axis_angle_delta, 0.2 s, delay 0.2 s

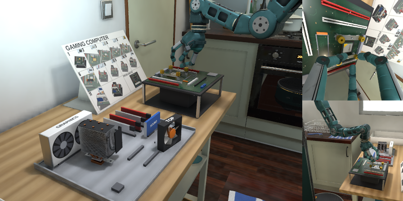R 455 -353 179, 43 -39 -81, 47 -67 57, 31, tips 0 -24 152, 21 12 152, -20 12 152. Base. Camera 583 758 488, -1 -91 -41, -100 1 0

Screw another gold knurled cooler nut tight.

position: 0.4 0.8 -0.1; rotation: -0.40 0.41 0.82 37.4; gripper: 3.1; thumb: 0.0 0.0 0.0; index: 0.1 0.0 0.0; middle: 0.0 0.0 0.0
base: 0.0 0.0 0.0
